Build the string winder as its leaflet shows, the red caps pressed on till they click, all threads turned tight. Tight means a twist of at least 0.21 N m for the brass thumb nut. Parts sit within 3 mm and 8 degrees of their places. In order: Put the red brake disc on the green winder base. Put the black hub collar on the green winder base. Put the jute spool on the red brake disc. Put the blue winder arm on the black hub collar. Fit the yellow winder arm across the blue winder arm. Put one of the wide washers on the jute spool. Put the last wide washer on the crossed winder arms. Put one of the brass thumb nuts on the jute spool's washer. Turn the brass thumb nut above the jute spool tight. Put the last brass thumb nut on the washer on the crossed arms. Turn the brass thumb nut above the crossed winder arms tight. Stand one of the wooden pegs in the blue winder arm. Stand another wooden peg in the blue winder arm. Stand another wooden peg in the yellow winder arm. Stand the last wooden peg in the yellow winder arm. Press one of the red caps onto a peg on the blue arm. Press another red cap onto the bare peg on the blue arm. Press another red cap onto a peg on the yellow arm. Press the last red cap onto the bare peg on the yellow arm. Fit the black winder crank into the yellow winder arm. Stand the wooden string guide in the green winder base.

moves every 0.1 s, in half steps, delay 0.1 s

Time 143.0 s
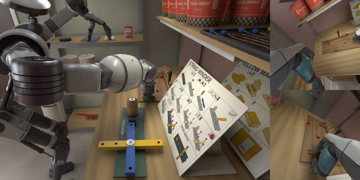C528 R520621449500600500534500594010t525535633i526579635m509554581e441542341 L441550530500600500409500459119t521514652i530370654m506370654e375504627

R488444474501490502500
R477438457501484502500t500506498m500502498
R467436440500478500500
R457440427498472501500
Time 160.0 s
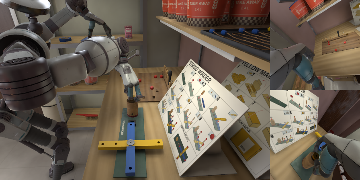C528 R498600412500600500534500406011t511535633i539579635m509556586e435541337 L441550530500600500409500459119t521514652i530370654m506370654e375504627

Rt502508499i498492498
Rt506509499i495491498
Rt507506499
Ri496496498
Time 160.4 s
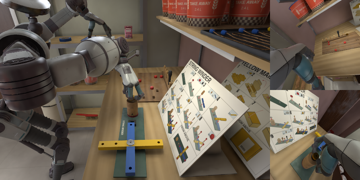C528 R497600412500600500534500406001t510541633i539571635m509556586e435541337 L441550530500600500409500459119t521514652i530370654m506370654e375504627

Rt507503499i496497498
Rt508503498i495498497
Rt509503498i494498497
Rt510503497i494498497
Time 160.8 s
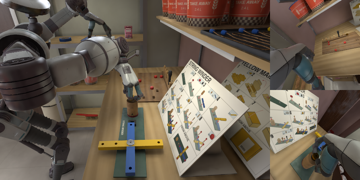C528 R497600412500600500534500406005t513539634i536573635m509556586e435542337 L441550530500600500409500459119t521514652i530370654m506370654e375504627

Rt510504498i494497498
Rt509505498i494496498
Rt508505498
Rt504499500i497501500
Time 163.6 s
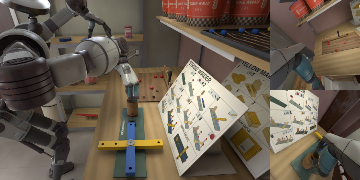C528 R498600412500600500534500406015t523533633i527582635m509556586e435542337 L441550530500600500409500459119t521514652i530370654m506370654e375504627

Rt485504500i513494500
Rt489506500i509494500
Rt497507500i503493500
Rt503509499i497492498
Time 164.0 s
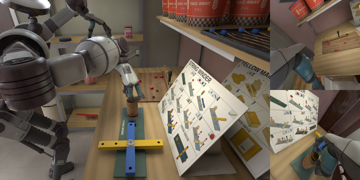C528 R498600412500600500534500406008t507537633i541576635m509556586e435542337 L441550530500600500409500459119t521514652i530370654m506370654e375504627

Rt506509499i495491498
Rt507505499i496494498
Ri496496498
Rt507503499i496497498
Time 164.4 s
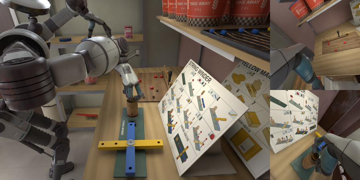C528 R497600412500600500534500406002t510541634i539571635m509556586e435542337 L441550530500600500409500459119t521514652i530370654m506370654e375504627

R502502499t508503498i495497498
Rt509503498i494498498
Rt510504497i494498497
Rt510505497i494497497
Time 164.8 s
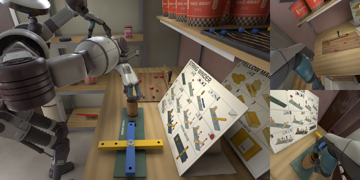C528 R497600412500600500534500406007t515538634i534574635m509556586e435542337 L441550530500600500409500459119t521514652i530370654m506370654e375504627

Rt509505497i495496497
Rt508506497
Rt504498499i498502500
Rt502497499i499505500
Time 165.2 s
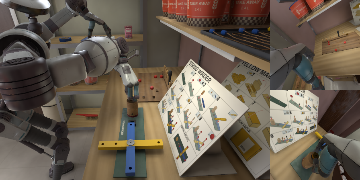C528 R497600412500600500534500406010t522536634i527577635m509556586e435542337 L441550530500600500409500459119t521514652i530370654m506370654e375504627

R503500500500502500500t501497499i500505500
Rt497499500i504503500
R500500500t491501500i510499500
Rt486503500i514495500
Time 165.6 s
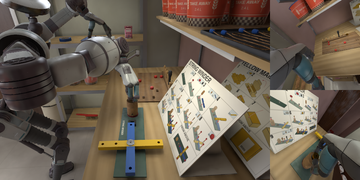C528 R498600412500600500533500406015t521533633i529582635m509556586e435541337 L441550530500600500409500459119t521514652i530370654m506370654e375504627

Rt486505500i511494500
Rt493506500i505494500
Rt501508500i499493499
Rt506509499i495491498
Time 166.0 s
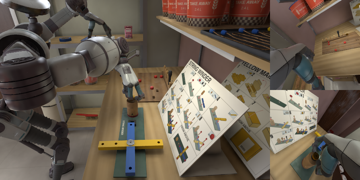C528 R497600412500600500533500406007t507538633i541575635m509556586e435541337 L441550530500600500409500459119t521514652i530370654m506370654e375504627

Rt507507499
Ri496496498
Rt507504498
Rt508503498i495497498
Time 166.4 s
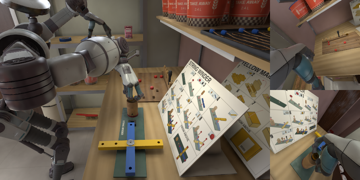C528 R497600412500600500533500406002t510541634i538572635m509556586e435541337 L441550530500600500409500459119t521514652i530370654m506370654e375504627

Rt509503498i494497498
Rt510503498i494498498
Rt510504497i494497497
Rt510505497i495496497
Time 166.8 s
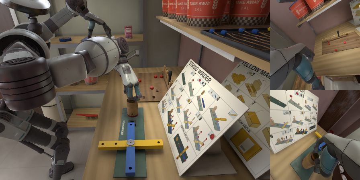C528 R497600412500600500534500406008t516537634i533575635m509556586e435542337 L441550530500600500409500459119t521514652i530370654m506370654e375504627

Ri496496498
Rt504499499i497501500
Rt503498499i499504500
Rt502497499i500505500
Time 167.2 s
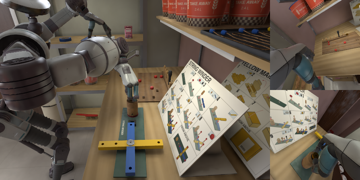C528 R497600412500600500534500406011t522535634i527577635m509556586e435541337 L441550530500600500409500459119t521514652i530370654m506370654e375504627

Rt499498500i502504500
Rt492500500i507501500
Rt487502500i512497500
Rt486505500i513494500
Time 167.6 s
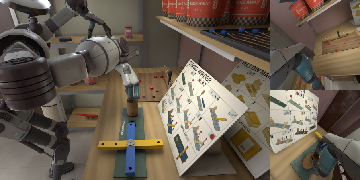C528 R498600412500600500533500406015t519533634i531582635m509556586e435541337 L441550530500600500409500459119t521514652i530370654m506370654e375504627

Rt491506500i508494500
Rt498507500i501493499
Rt504508499i496491498
Rt506509498i495491497
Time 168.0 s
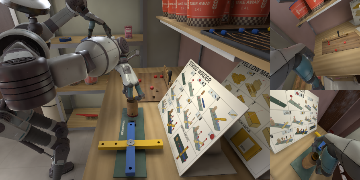C528 R498600412500600500533500406004t508540634i541574635m509556586e435541337 L441550530500600500409500459119t521514652i530370654m506370654e375504627

Rt506505499i496495498
Rt506504498
Rt507503498i495497498
Rt508503498i494497498
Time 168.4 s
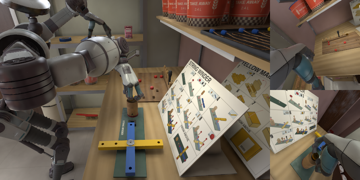C528 R497600412500600500533500406002t511541634i538572635m509556586e435541337 L441550530500600500409500459119t521514652i530370654m506370654e375504627

Rt510503498i494498498
Rt510504497i494497497
Rt510505497i495497497
Rt509505497i495496497
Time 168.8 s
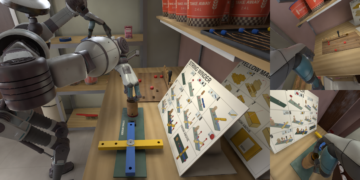C528 R497600412500600500534500406008t518537634i531575635m509556586e435542337 L441550530500600500409500459119t521514652i530370654m506370654e375504627

Ri497495498
Rt503498499i498502500
Rt502497499i500505500
Rt500497499i501505500
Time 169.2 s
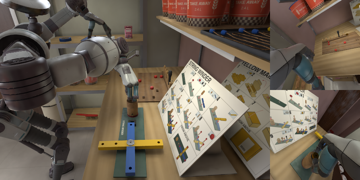C528 R497600412500600500534500406012t523535634i527578635m509556586e435541337 L441550530500600500409500459119t521514652i530370654m506370654e375504627

Rt495499500i505503500
Rt489501500i511499500
Rt485504500i513495500
Rt488506500i510493500
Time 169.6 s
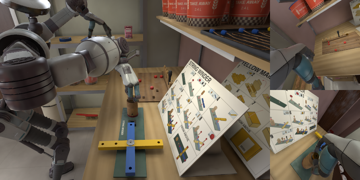C528 R498600412500600500533500406014t516533633i535581635m509556586e435541337 L441550530500600500409500459119t521514652i530370654m506370654e375504627

Rt495506500i504493500
Rt502508499i498492498
Rt506509498i495491497
Rt507506499i495494498
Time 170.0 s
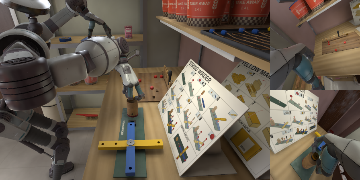C528 R498600412500600500533500406003t509541633i540572634m509556586e435541337 L441550530500600500409500459119t521514652i530370654m506370654e375504627

hold
Rt507503499i496497498
Rt508503498i495497497
Rt509503498i494498497
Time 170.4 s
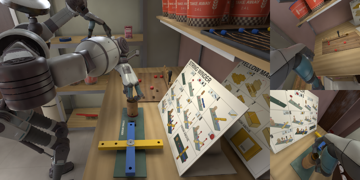C528 R497600412500600500533500406003t512540634i537572635m509556586e435541337 L441550530500600500409500459119t521514652i530370654m506370654e375504627

Rt510503498i494497498
Rt510504498i494497498
Rt509505497i495496498
Rt508506497
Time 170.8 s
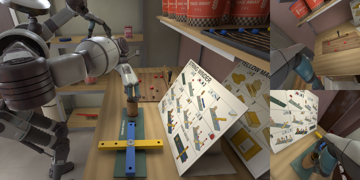C528 R497600412500600500534500406009t519537634i530576635m509556586e435541337 L441550530500600500409500459119t521514652i530370654m506370654e375504627

Rt504499499i497502500
Rt503498499i499504500
Rt501497499i499505500
Rt497498500i503503500
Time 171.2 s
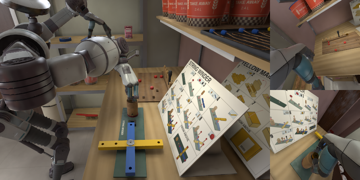C528 R497600412500600500534500406013t523534634i527579635m509556586e435541337 L441550530500600500409500459119t521514652i530370654m506370654e375504627

Rt491500500i508500500
Rt486503500i513496500
Rt486505500i512494500
Rt492506500i507494500
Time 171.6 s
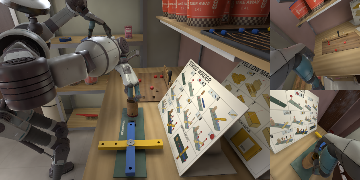C528 R498600412500600500533500406013t513534633i537579635m509556586e435541337 L441550530500600500409500459119t521514652i530370654m506370654e375504627

Rt500507499i501493498
Rt505509499i496492498
Rt506508498i495492497
Rt506505499i496495498
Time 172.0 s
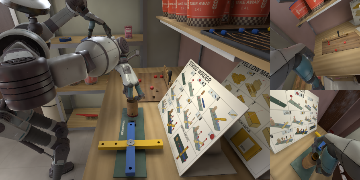C528 R497600412500600500533500406002t509541633i539571634m509556586e435541337 L441550530500600500409500459119t521514652i530370654m506370654e375504627

Rt507504499i496496498
Rt507503498i495497498
Rt508503498i494498498
Rt510503498i494498498
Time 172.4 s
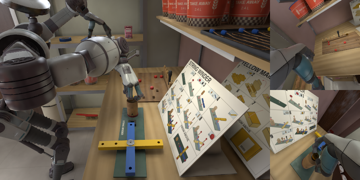C528 R497600412500600500533500406004t512540634i536573635m509556586e435541337 L441550530500600500409500459119t521514652i530370654m506370654e375504627

Rt510504498i494497498
Rt510505497i495496497
Rt509505497i496496497
Ri497495498
